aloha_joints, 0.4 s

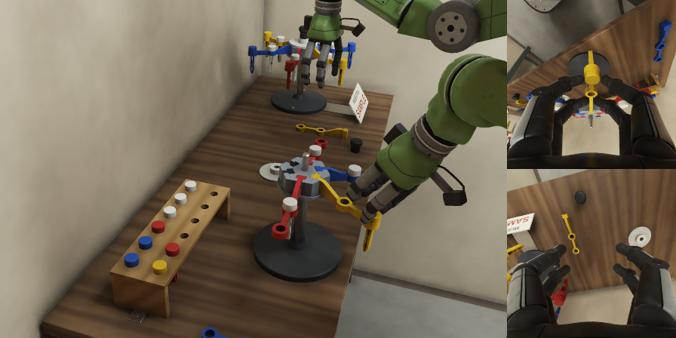R joints 24 -14 65 58 126 141 23, 459 -361 193, -1 1 -100, 19 98 1, 72, tips 18 -44 147, 18 44 147, -18 43 147, -18 -44 147. L joints -11 -55 20 140 158 94 42, 286 131 187, 42 -19 -89, 51 86 6, 23, tips 18 21 147, 18 -18 146, -18 -10 143, -18 11 144. Torso joints 816. Base. Camera 273 814 647, 24 -82 -52, -95 -30 3
[-0.200, -0.953, 0.354, 2.437, 2.750, 1.642, 0.734, 0.18, 0.018, 0.021, 0.147, 0.018, -0.018, 0.146, -0.018, -0.010, 0.143, -0.018, 0.011, 0.144, 0.411, -0.238, 1.128, 1.010, 2.197, 2.456, 0.398, 0.57, 0.018, -0.044, 0.147, 0.018, 0.044, 0.147, -0.018, 0.043, 0.147, -0.018, -0.044, 0.147, 0.816, 0.000, 0.000, 0.000]

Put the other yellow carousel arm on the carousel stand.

[-0.181, -0.944, 0.431, 2.450, 2.684, 1.785, 0.680, 0.25, 0.018, 0.024, 0.146, 0.018, -0.023, 0.147, -0.018, -0.022, 0.146, -0.018, 0.023, 0.146, 0.466, -0.148, 0.876, 0.955, 2.438, 2.073, 0.445, 0.81, 0.018, -0.059, 0.147, 0.018, 0.059, 0.147, -0.018, 0.059, 0.147, -0.018, -0.060, 0.147, 0.816, 0.000, 0.000, 0.000]
